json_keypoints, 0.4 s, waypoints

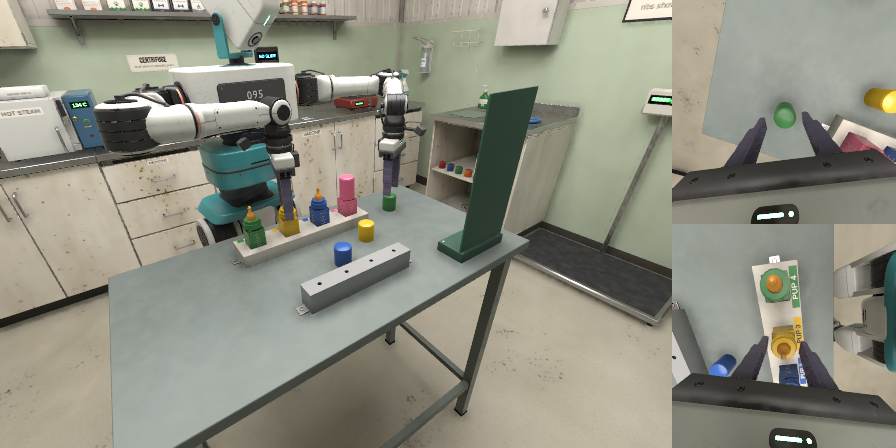R 331 -49 104, 0 0 -100, -92 39 0, 58. L 386 319 78, 0 0 -100, 37 -93 0, 66. Base. Camera 1004 -437 485, -67 56 -49, 65 76 -3
{"right": {"points": [330.1, -48.4, 223.5, 366.3, -63.9, 103.7, 294.8, -33.3, 103.4]}, "left": {"points": [386.2, 319.0, 198.2, 402.2, 279.1, 78.1, 369.9, 359.1, 78.2]}, "base": [0.0, 0.0, 0.000]}

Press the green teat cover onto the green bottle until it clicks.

{"right": {"points": [330.2, -48.4, 223.6, 349.9, -56.7, 103.7, 311.5, -40.3, 103.5]}}
